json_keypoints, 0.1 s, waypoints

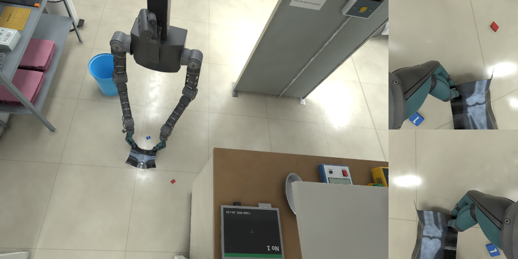R 485 -91 59, 59 66 -48, -1 -58 -81, 0, tips 15 40 124, 21 50 126, 4 49 125, -12 47 122. L 478 85 59, 58 -66 -47, 0 -58 82, 0, tips 15 -40 124, 20 -50 125, 5 -50 125, -12 -46 121. Base. Camera 1106 244 1910, -43 6 -90, -16 98 15
{"right": {"points": [415.0, -169.2, 115.9, 485.4, -84.7, 66.9, 485.3, -96.4, 50.7], "thumb": [15.2, 39.6, 123.7], "index": [21.5, 50.3, 125.5], "middle": [4.2, 49.0, 125.0], "ring": [-11.8, 46.9, 121.7]}, "left": {"points": [407.9, 164.6, 115.7, 477.8, 79.4, 67.1, 477.7, 90.9, 50.8], "thumb": [15.5, -39.9, 124.0], "index": [20.1, -49.9, 125.4], "middle": [5.3, -50.5, 125.4], "ring": [-11.8, -46.1, 121.2]}, "base": [0.0, 0.0, 0.000]}

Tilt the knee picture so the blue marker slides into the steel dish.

{"right": {"points": [321.4, -170.8, 114.1, 392.0, -86.0, 65.8, 391.9, -97.9, 49.2], "thumb": [15.8, 63.9, 112.6], "index": [19.4, 31.4, 115.6], "middle": [4.7, 42.9, 121.8], "ring": [-11.5, 44.4, 120.7]}, "left": {"points": [315.5, 164.3, 115.9, 385.2, 79.4, 66.7, 385.0, 91.0, 50.4], "thumb": [17.6, -65.1, 112.8], "index": [19.3, -30.5, 116.2], "middle": [5.0, -42.7, 121.2], "ring": [-12.2, -46.0, 120.4]}, "base": [-0.4, 0.0, 0.000]}
